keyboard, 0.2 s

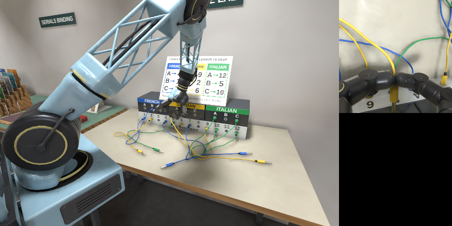R 3 385 933, -34 94 3, -87 -33 37, 0, tips 0 -13 158, 30 104 172, 0 9 160, -30 108 170. Base. Camera 501, -1 36 93, 100 2 0

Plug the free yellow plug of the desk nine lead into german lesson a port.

> index 0 -4 1 ring 0 -2 1
